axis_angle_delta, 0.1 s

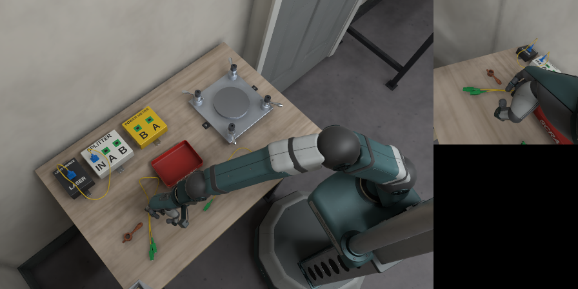R 264 637 82, -32 13 -94, 74 66 -16, 12, tips 18 28 107, 17 66 108, 7 43 74. Base. Camera -10 668 1199, 35 -24 -91, -45 -89 6

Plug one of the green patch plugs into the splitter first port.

position: -2.7 3.9 -2.0; rotation: 0.65 0.68 -0.34 3.1; gripper: 1.2; thumb: 0.0 0.0 0.0; index: 0.0 0.0 0.0; middle: 0.0 0.0 0.0
base: 0.0 0.0 0.0
